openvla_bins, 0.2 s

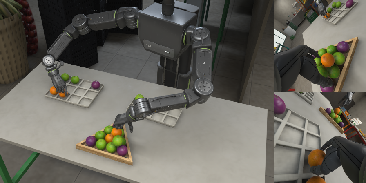R -439 4 1787, -1 77 64, 65 49 -59, 30, tips 13 10 105, 13 68 105, 5 37 55, -8 34 50, -18 33 45. L -67 177 1442, -1 77 63, 94 22 -26, 47, tips 13 2 105, 12 -80 105, 5 -37 62, -8 -34 53, -18 -33 49. Base. Camera 1191, 1 -77 -64

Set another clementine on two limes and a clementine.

140 124 105 128 132 131 49 128 128 128 128 128 128 128 128 128 128 128 126 128 129 127 144 116 145 127 139 139 150 128 128 128 128 128 128 128 128 128 128 128 128 128 128 128 128 128 128
